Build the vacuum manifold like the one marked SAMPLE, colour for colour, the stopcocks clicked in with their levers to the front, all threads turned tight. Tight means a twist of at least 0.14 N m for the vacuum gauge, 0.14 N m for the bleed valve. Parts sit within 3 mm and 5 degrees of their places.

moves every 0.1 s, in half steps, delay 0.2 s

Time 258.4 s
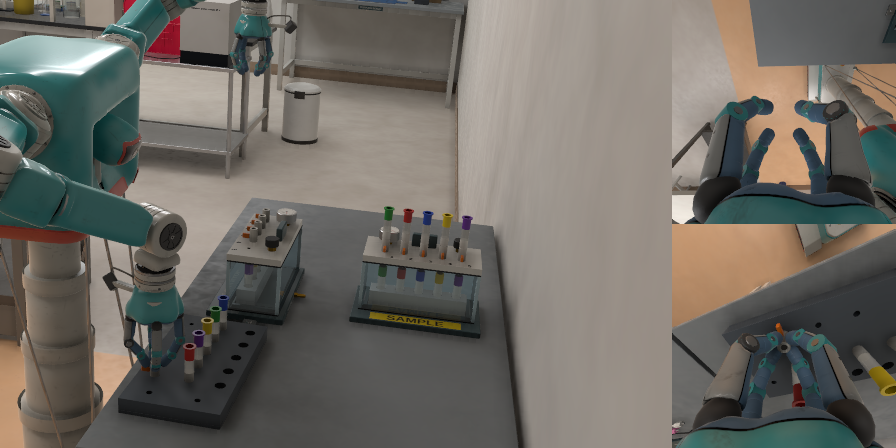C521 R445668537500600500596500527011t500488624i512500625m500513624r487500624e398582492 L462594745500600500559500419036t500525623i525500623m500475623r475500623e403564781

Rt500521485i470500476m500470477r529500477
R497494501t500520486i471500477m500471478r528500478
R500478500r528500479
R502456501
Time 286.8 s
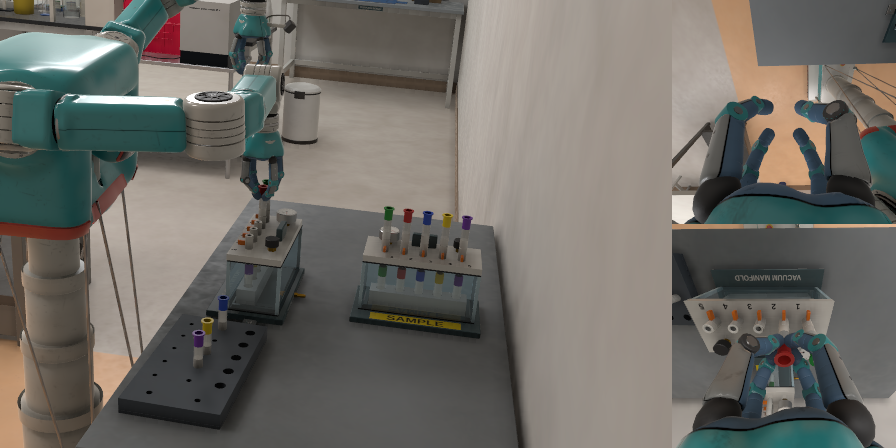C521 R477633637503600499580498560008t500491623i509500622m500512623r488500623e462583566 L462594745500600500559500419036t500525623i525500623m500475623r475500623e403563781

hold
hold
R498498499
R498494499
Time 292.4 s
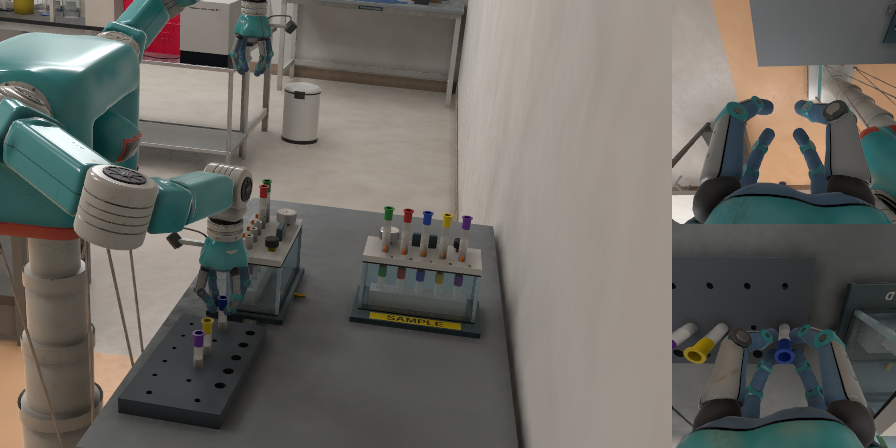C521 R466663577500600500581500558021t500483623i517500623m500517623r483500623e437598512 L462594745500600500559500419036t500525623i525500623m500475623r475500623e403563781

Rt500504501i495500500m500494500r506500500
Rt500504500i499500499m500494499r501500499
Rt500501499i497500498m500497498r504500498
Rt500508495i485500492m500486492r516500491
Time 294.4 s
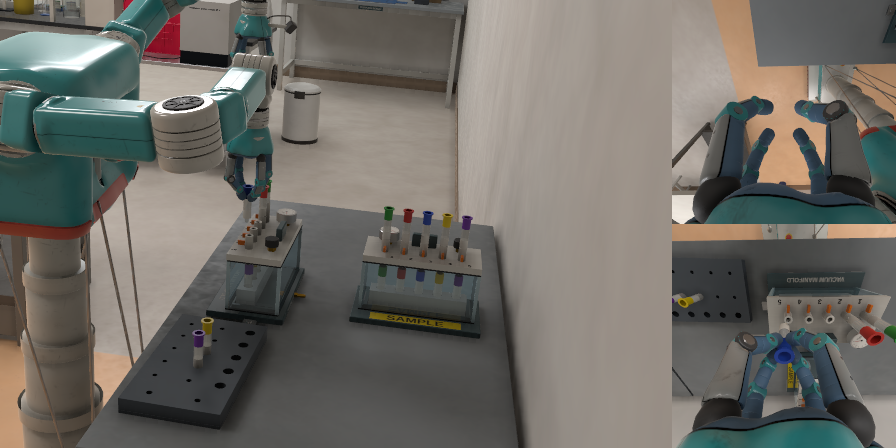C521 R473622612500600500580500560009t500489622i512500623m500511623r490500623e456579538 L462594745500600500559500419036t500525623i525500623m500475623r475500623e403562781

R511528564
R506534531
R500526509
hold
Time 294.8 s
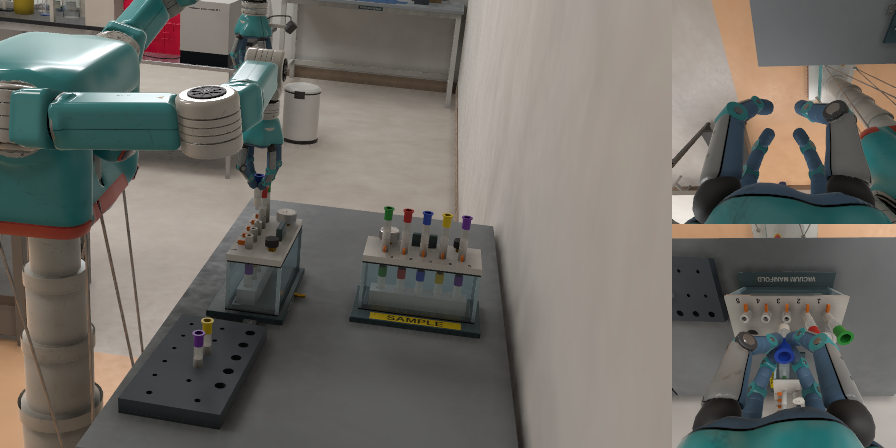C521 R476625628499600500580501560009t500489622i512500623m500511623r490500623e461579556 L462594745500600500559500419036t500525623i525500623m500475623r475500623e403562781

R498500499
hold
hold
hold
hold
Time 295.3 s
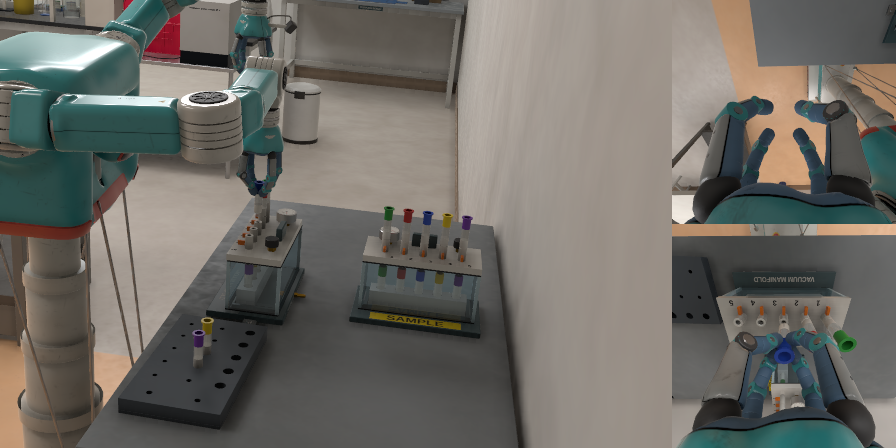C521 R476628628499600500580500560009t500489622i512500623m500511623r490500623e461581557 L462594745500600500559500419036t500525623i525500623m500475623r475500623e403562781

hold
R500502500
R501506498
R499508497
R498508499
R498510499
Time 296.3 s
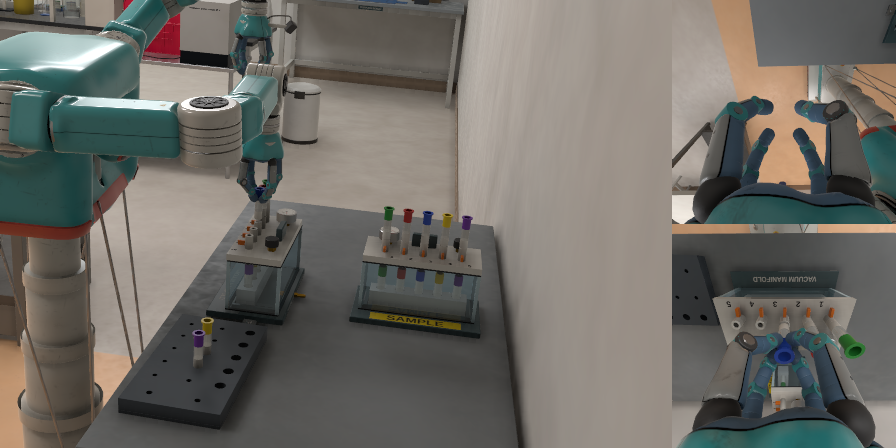C521 R476631628499600500580500560009t500489622i512500623m500511623r490500623e461583557 L462594745500600500559500419036t500525623i525500623m500475623r475500623e403562781

R498518499500500500500m501471478r529499478
R498518499m501471478
R499518497m501471478
R499522497m501471478
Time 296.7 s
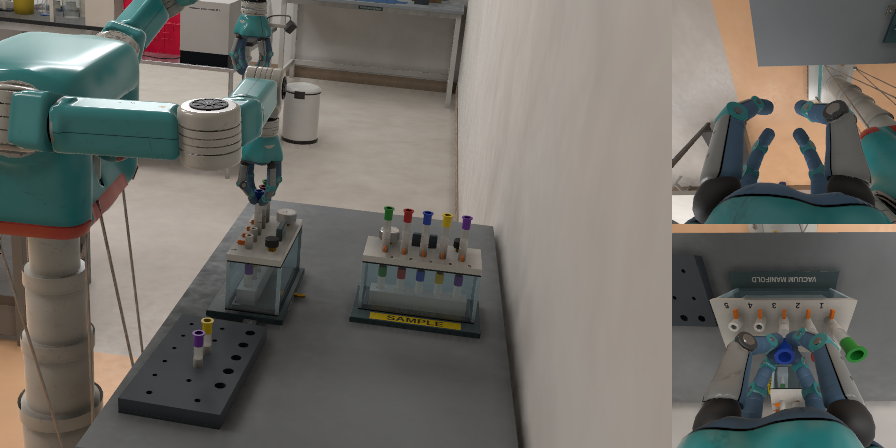C521 R476632628500600501580500560008t500489622i512500623m500511623r490500623e461584557 L462594745500600500559500419036t500525623i525500623m500475623r475500623e403562781

R499524497t500519487r530500477
R498530499
R498534499
R501498498499500502500
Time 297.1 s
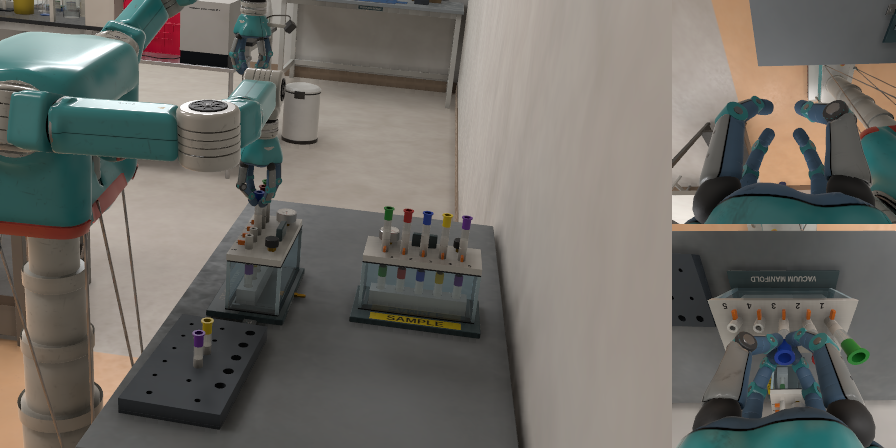C521 R476633628501600501580499560008t500489622i512500622m500511622r490500622e461584556 L462594745500600500559500419036t500525623i525500623m500475623r475500623e403562781

hold
hold
hold
hold
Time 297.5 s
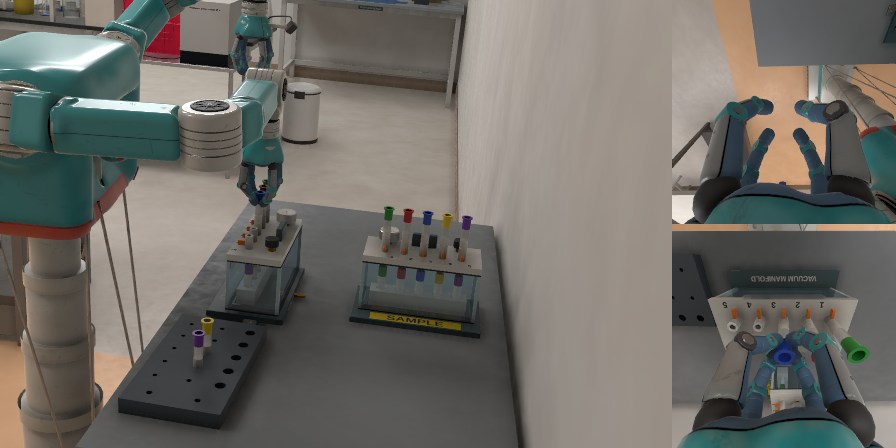C521 R477633628500600501580499560008t500489622i512500622m500511622r490500623e461584556 L462594745500600500559500419036t500525623i525500623m500475623r475500623e403562781

hold
R498498499
R498494499
hold
hold
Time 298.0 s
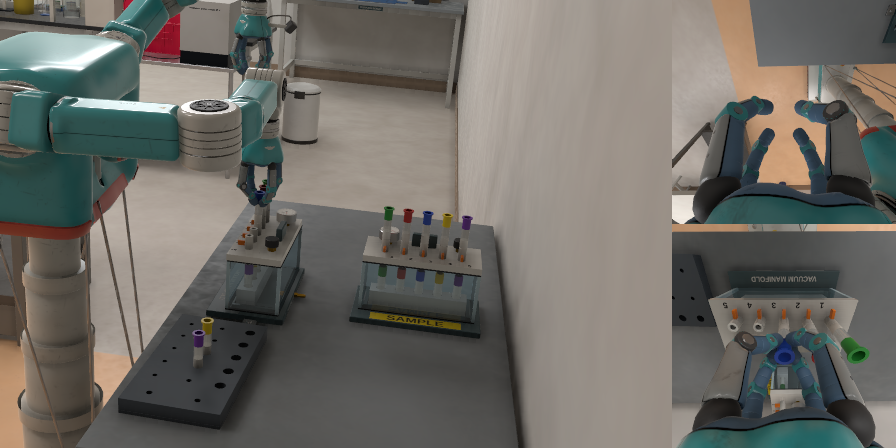C521 R476633628500600501580499560008t500489622i512500622m500511622r490500623e461584556 L462594745500600500559500419036t500525623i525500623m500475623r475500623e403562781

R497494501500500500500
hold
Rt500515491i476500484m500477484r524500484
Rt500505498i491500496m500491496r509500496
Rt500499500i501500500m500501500r499500500
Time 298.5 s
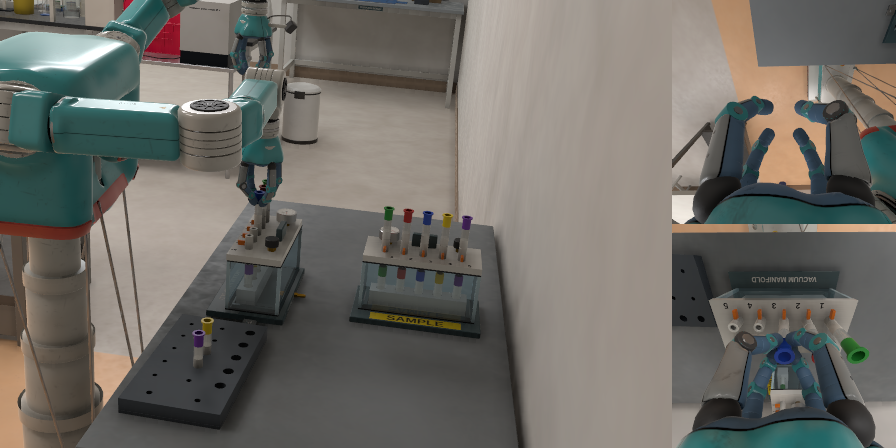C521 R476633628500600501580500560009t500489622i512500623m500511623r490500623e461584557 L462594745500600500559500419036t500525623i525500623m500475623r475500623e403562781

Rt500498500i502500500m500502500r498500500
Rt500497499i503500499m500503499r497500499
Rt500496499i503500499m500503499r497500499
Rt500492500i507500500m500508500r491500499
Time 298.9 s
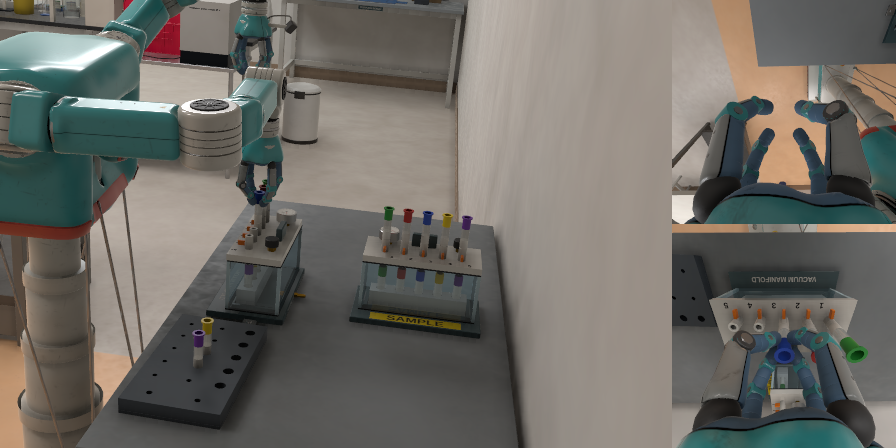C521 R476632628500600501580500560014t500486622i514500623m500513623r487500624e461584557 L462594745500600500559500419036t500525623i525500623m500475623r475500623e403562781

Rt500494501r492500500
hold
hold
R498496499
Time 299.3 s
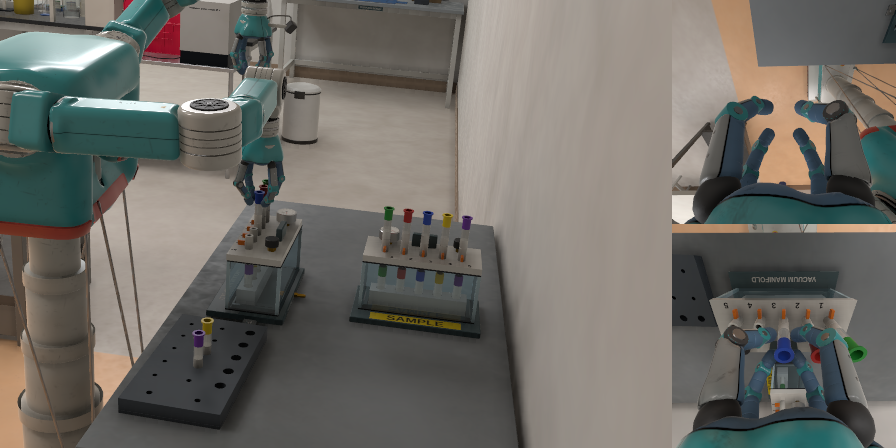C521 R476632628500600501580500560027t500479622i520500623m500520623r480500623e461584557 L462594745500600500559500419036t500525623i525500623m500475623r475500623e403562781

R498478499
R499458497
R497440492
R494434480
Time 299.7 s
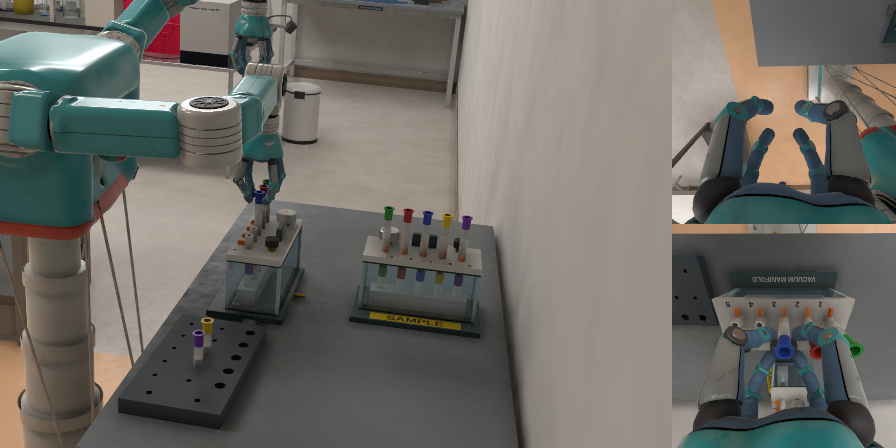C521 R476629628500600501580500560029t500479623i521500623m500521623r478500623e461583557 L462594745500600500559500419036t500525623i525500623m500475623r475500623e403562781

R488456449
R482490417
R480520403499502502500
R480538403
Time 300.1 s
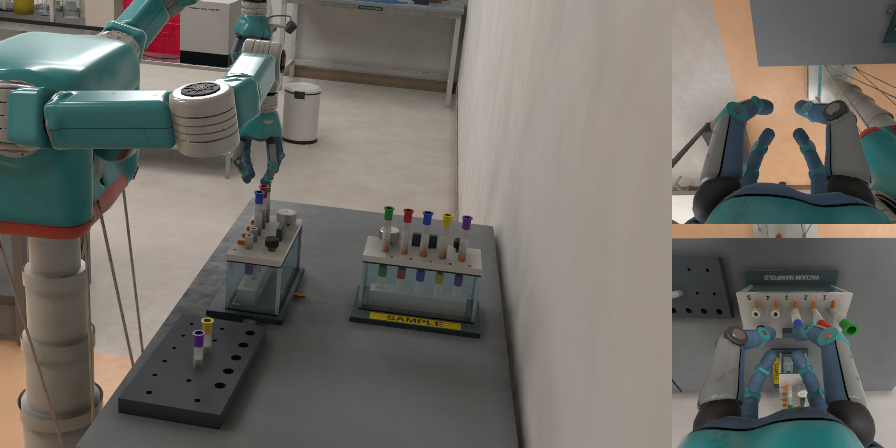C521 R475620621500600501580499561029t500479623i521500623m500521623r478500623e460577552 L462594745500600500559500419036t500525623i525500623m500475623r475500623e403562781

R480544408
R480546408
R480546408498502499500
R478546407
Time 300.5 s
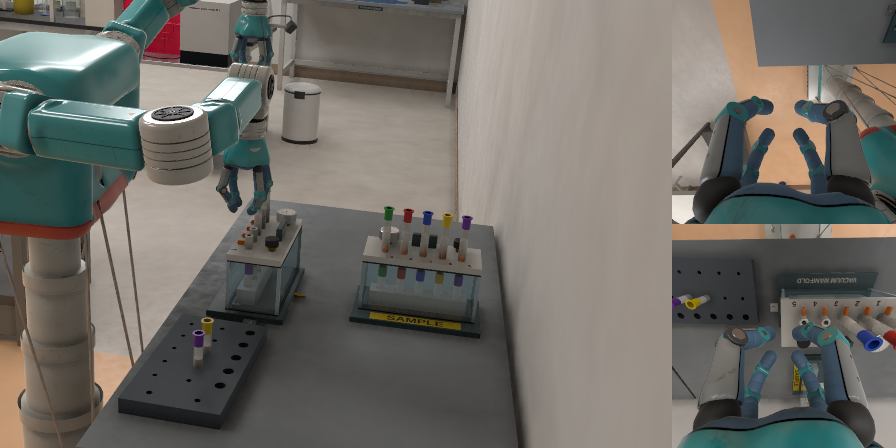C521 R471628600499600501580500560029t500479623i521500623m500521623r478500623e453581532 L462594745500600500559500419036t500525623i525500623m500475623r475500623e403562781

R479544410
R480544408
R481544406
R479544410500502500500
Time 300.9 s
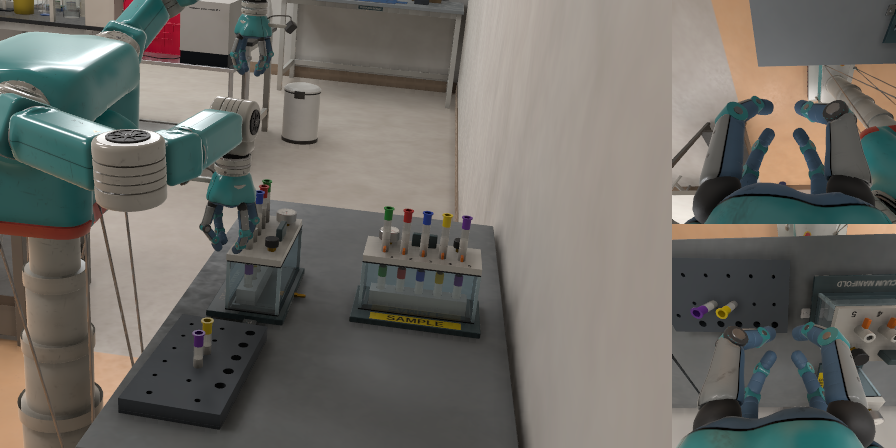C521 R467638580500600500581500559029t500479623i521500623m500521623r478500623e441586515 L462594745500600500559500419036t500525623i525500623m500475623r475500623e403562781

R481544417
R485542427
R490534449497500501500
R495524472
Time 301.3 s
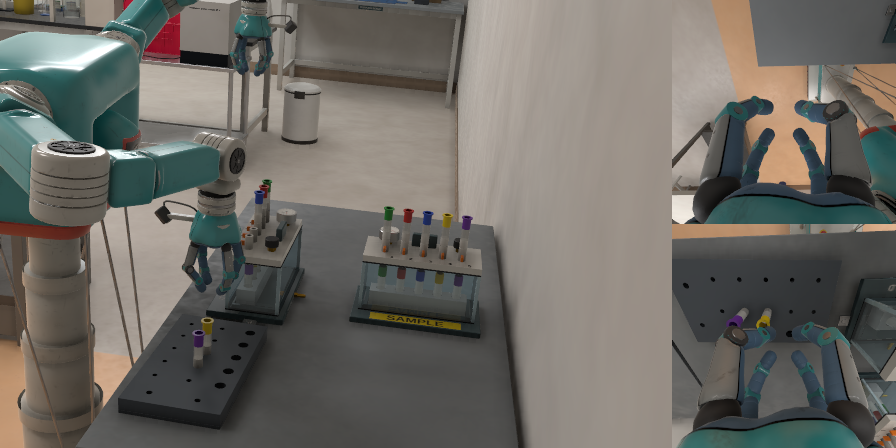C521 R464648561500600501581500558029t500479623i521500623m500521623r478500623e425587502 L462594745500600500559500419036t500525623i525500623m500475623r475500623e403562781

R496512489
hold
hold
R500498500
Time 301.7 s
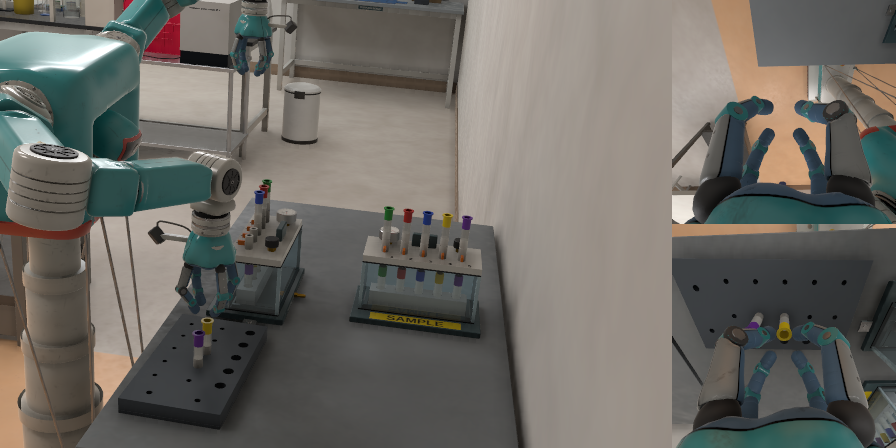C521 R463653556499600499581501558029t500479623i521500623m500521623r478500623e419588499 L462594745500600500559500419036t500525623i525500623m500475623r475500623e403562781

hold
hold
hold
R499510502
R500526500503500499500
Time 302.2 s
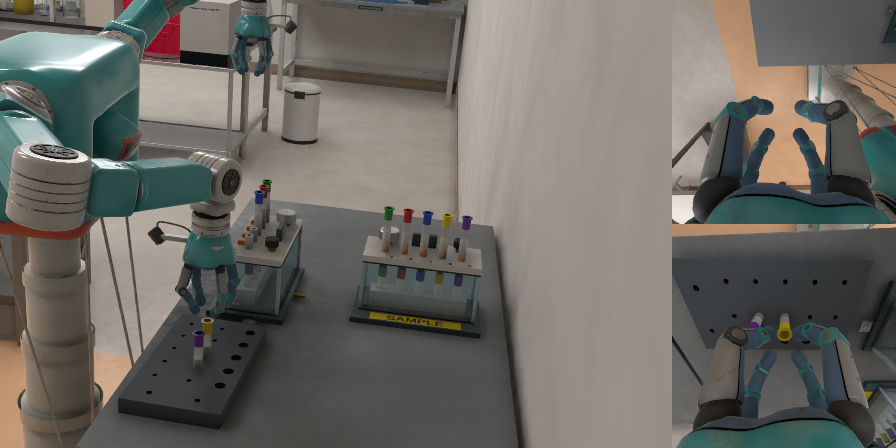C521 R463653556500600499581501558029t500479623i521500623m500521623r478500623e419588499 L462594745500600500559500419036t500525623i525500623m500475623r475500623e403562781

R500538500
R498540499e502516501
R497530501e504508502
R500518500e502508501
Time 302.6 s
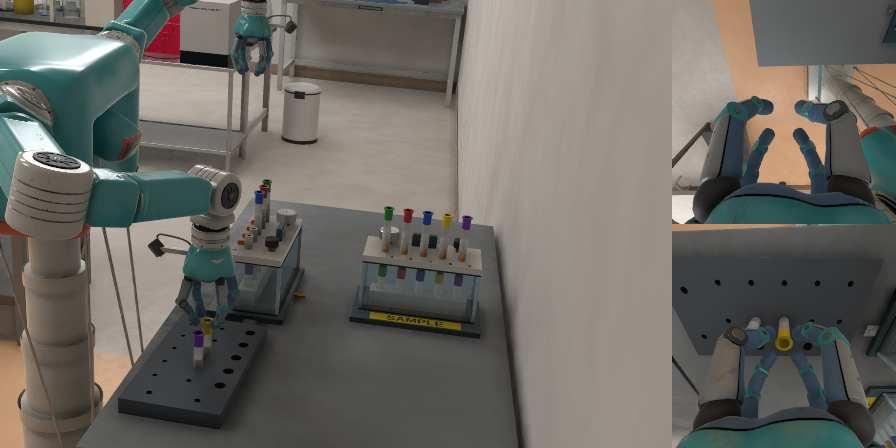C521 R463659556500600501581500558029t500479623i521500623m500521623r478500623e419591499 L462594745500600500559500419036t500525623i525500623m500475623r475500623e403562781

R500508500
R498502499
hold
hold
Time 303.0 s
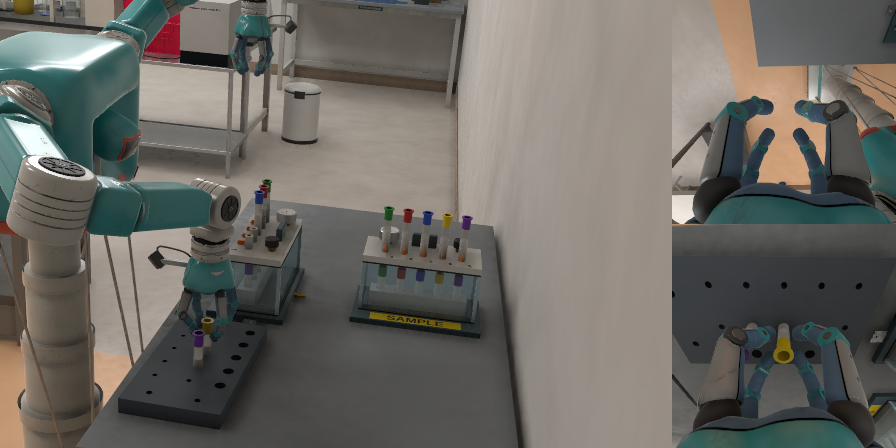C521 R463664556500600501581500558029t500479623i521500623m500521623r478500623e420593499 L462594745500600500559500419036t500525623i525500623m500475623r475500623e403562781

Rt500503500i496500500m500496500r504500500
Rt500504500i495500500m500495500
Rt500504500m500495500r504500500
Rt500504500i495500500m500495500r505500500
Rt500504500i495500500m500495500r505500500
Rt500504500i495500500m500495500r505500500
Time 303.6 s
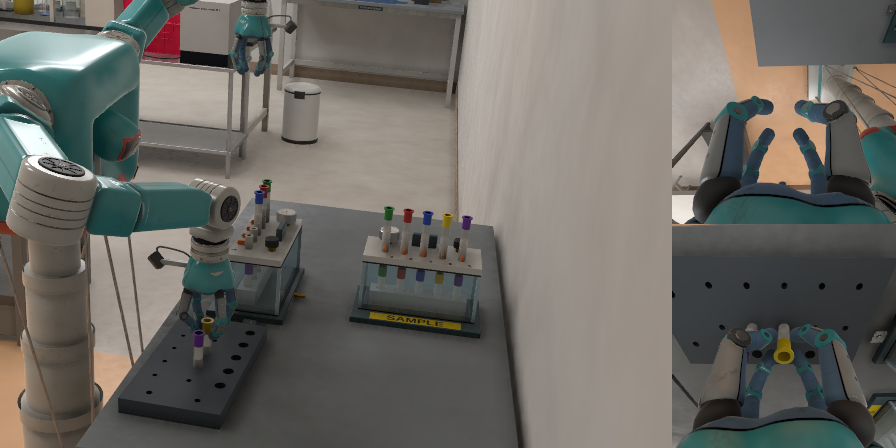C521 R463664556500600501581500558022t500482623i518500623m500518623r482500623e420593499 L462594745500600500559500419036t500525623i525500623m500475623r475500623e403562781

Rt500504500i495500500m500495500r505500500
Rt500504500i495500500m500495500r505500500
Rt500501500i498500499m500498499r502500499
Rt500508495i486500492m500486492r513500492
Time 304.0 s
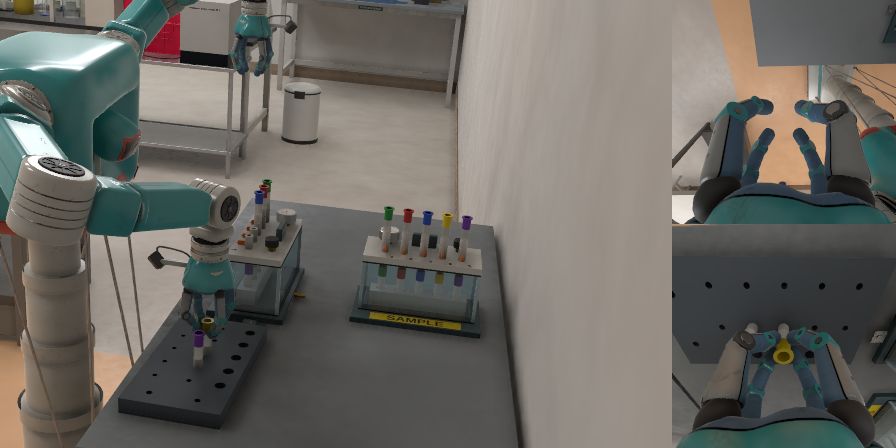C521 R463663556500600501581500558013t500487623i513500624m500513624r486500624e420593499 L462594745500600500559500419036t500525623i525500623m500475623r475500623e403562781

Rt500516490i476500483m500475483r524500484
Rt500521485i470500476m500470476r530500477
R499494502t500520487i471500478m500471478r529500479
R499476502i472500479m500472479
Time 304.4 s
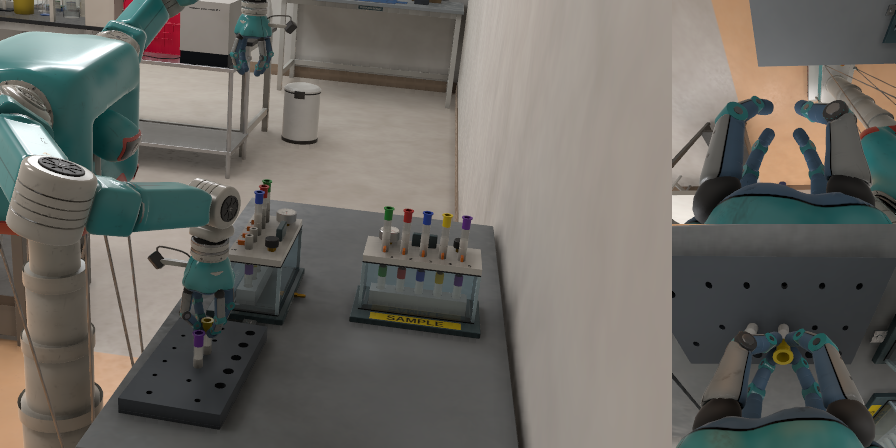C521 R463664556500600501581500558009t500488622i511500622m500511623r488500623e420593499 L462594745500600500559500419036t500525623i525500623m500475623r475500623e403562781

R500454504i473500480
R503432519
R508418536
R512422560
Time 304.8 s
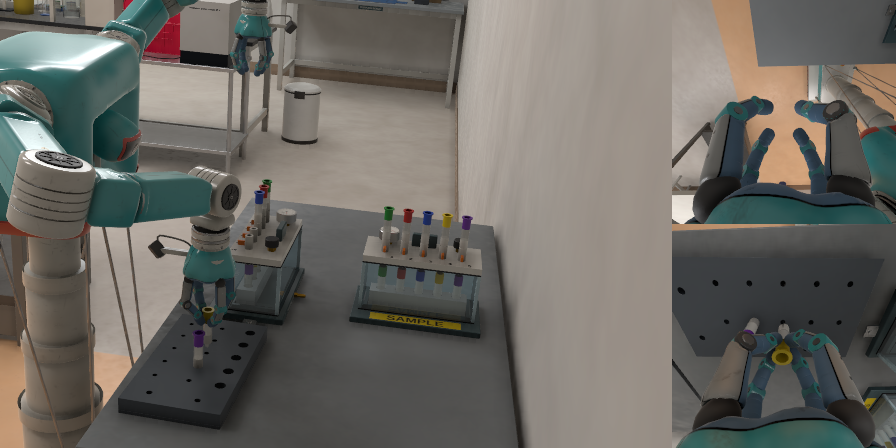C521 R463657556500600501581500558009t500488622i510500622m500510622r488500622e420591499 L462594745500600500559500419036t500525623i525500623m500475623r475500623e403562781

R515432579
R516442591
R519446594
R519448594500498500500e575484571
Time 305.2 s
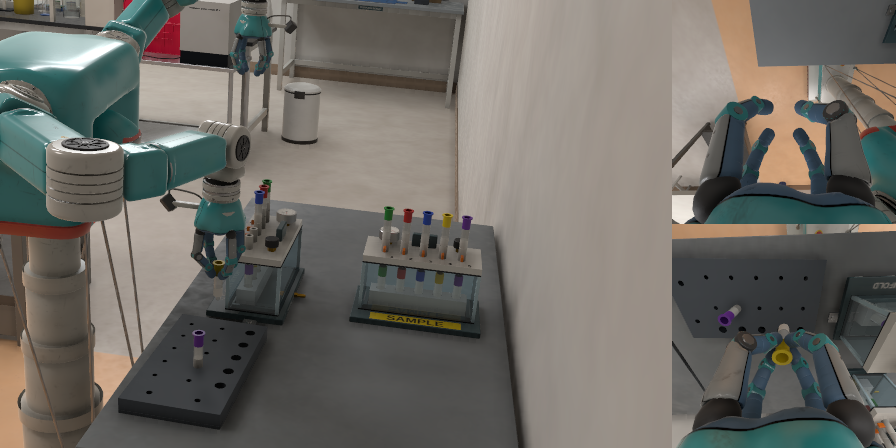C521 R466642570500600500581500558008t500488622i510500622m500510622r488500622e429587505 L462594745500600500559500419036t500525623i525500623m500475623r475500623e403562781

R516448595
R516448595
R518450596
R518454596501498498500
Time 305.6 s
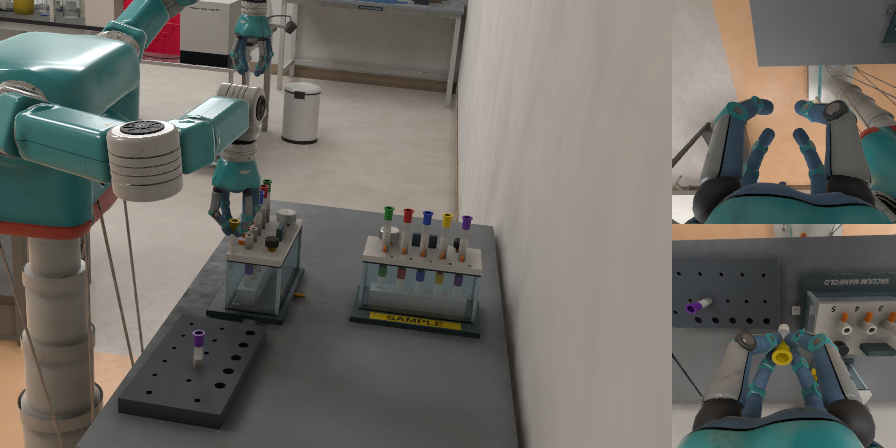C521 R469631591500600500581500559008t500488622i510500622m500510622r488500622e445584520 L462594745500600500559500419036t500525623i525500623m500475623r475500623e403562781

R518460596
R515482588
R513508574t500520486i473499480r529499478
R508524545500500500500
